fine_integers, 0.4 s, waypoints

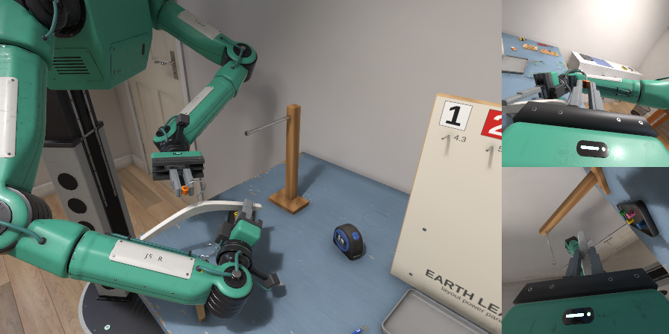R 479 -299 123, 1 100 8, -51 7 -86, 17. L 369 -359 213, 43 -90 -5, -89 -43 16, 13. Camera 573 -857 554, -12 86 -50, 99 11 -4
47891,-29883,12342,-14536,4036,4180,1730,36867,-35862,21258,16080,-8435,13861,1271

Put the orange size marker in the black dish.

47891,-29863,12349,-14541,4047,4192,38,36916,-35493,20301,14867,-11228,15173,31
